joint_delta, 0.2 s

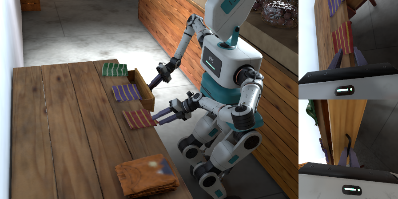R joints 60 104 -126 112 -123 -34 -76, 330 -411 715, 80 38 -46, -50 -1 -87, 10. L joints 91 55 -114 137 -158 51 10, 455 92 826, 64 -42 -64, -71 -1 -71, 46. Torso joints 261. Base. Camera 998 1445 1864, -29 -80 -53, -95 31 6

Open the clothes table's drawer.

R487513491505490483498490 L500500500501500501500500 B500500500
